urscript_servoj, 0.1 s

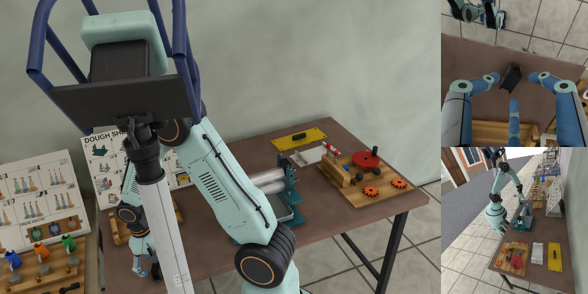R joints -48 22 127 -15 26 -12, 233 283 61, -1 -1 -100, 29 96 -1, 58, tips 0 -37 147, 32 18 146, -32 18 147. Torso joints 251. Base. Camera -534 196 978, 80 -19 -57, -29 -95 -10
servoj([-0.8293, 0.3764, 2.2180, -0.2598, 0.4620, -0.2155])
rq_move(152)
set_thumb([0.000, -0.037, 0.147])
set_index([0.032, 0.018, 0.146])
set_middle([-0.032, 0.018, 0.147])
set_torso([0.251])
set_base([0.000, 0.000, 0.0000])

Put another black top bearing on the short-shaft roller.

servoj([-0.8254, 0.4115, 2.2250, -0.2849, 0.4189, -0.1920])
